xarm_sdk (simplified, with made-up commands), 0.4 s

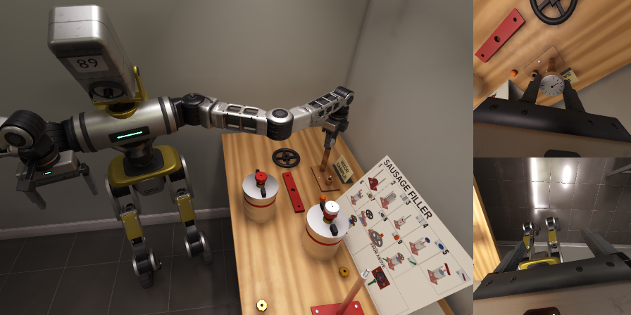R 295 -171 362, 0 0 -100, 0 -100 0, 110. L 192 732 178, 0 0 -100, -43 90 0, 42. Base. Camera 864 66 891, -69 26 -67, 37 93 -1
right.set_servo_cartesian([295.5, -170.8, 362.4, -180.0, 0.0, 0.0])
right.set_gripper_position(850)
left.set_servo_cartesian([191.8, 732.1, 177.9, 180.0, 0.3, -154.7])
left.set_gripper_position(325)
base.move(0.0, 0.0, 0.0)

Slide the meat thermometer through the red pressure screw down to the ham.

right.set_servo_cartesian([295.4, -171.0, 362.4, -180.0, 0.0, 0.0])
left.set_servo_cartesian([191.8, 731.3, 274.7, 180.0, 0.3, -154.7])
left.set_gripper_position(232)
